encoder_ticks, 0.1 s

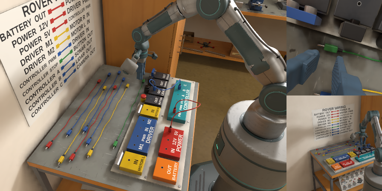R joints 22 47 84 0 49 -22, 618 -231 42, -1 1 -100, 0 100 1, 26. Torso joints 53. Base. Camera 391 710 726, 16 -75 -65, -97 -25 5
2293,2579,3008,2051,2608,1801,26,53,0,0,2048

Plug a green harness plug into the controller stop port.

2303,2582,3012,2052,2601,1791,26,53,0,0,2048
